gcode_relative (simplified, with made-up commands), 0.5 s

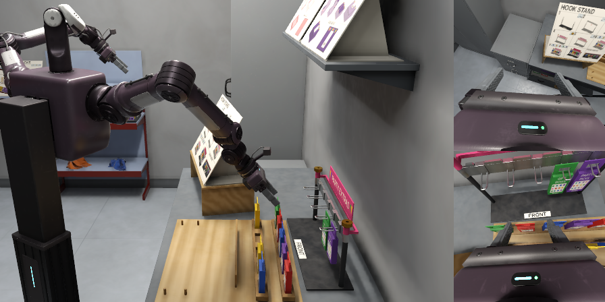R 310 -663 188, 32 -57 -76, -87 -49 0, 74. L 586 221 510, 48 -50 -72, -72 -69 0, 110. Base. Camera -929 -1208 827, 81 48 -33, 51 -86 0

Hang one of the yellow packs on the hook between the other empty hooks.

T1 G91 G1 X34.6 Y105.1 Z-35.9 A0.2 B0.1 C-0.7 S74.1
T2 G91 G1 X0.2 Y0.0 Z-0.1
